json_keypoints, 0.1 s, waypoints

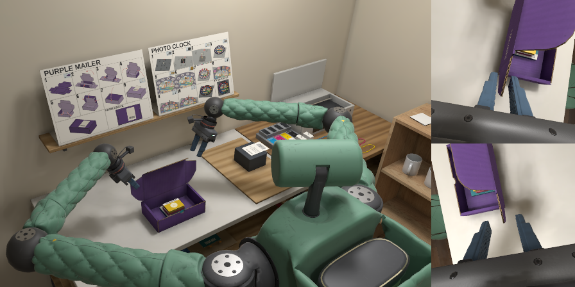R 830 -165 220, 0 41 -91, 100 0 0, 40. L 830 131 168, -1 -51 -86, -100 -1 2, 20. Base. Camera -456 706 1285, 67 -50 -55, -58 -81 4
{"right": {"points": [829.8, -214.9, 329.4, 800.3, -165.1, 220.0, 860.3, -165.3, 220.3]}, "left": {"points": [831.6, 192.1, 271.7, 810.6, 131.1, 168.6, 850.2, 131.6, 167.9]}, "base": [0.0, 0.0, 0.000]}

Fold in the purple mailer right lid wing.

{"right": {"points": [834.0, -220.3, 320.8, 801.9, -171.5, 211.7, 861.9, -171.5, 210.6]}, "left": {"points": [832.0, 186.9, 279.7, 810.2, 137.9, 170.5, 849.8, 138.1, 169.7]}, "base": [0.1, 0.0, -0.001]}
